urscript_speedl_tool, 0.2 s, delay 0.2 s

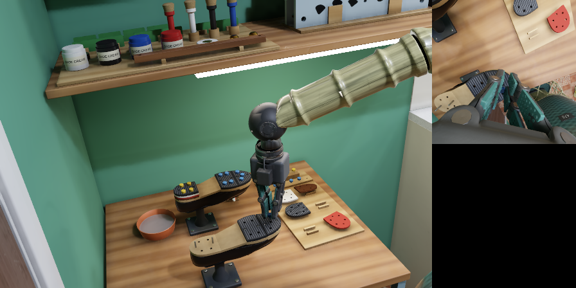R 79 609 801, 0 100 -1, 90 0 -43, 11. Base. Camera 792, -5 46 88, 100 10 0

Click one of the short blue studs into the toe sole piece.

speedl(in_tool([0.001, 0.001, 0.016, 0.00, 0.00, 0.00]), a=5)
rq_move(255)
set_base([0.000, 0.000, 0.00])
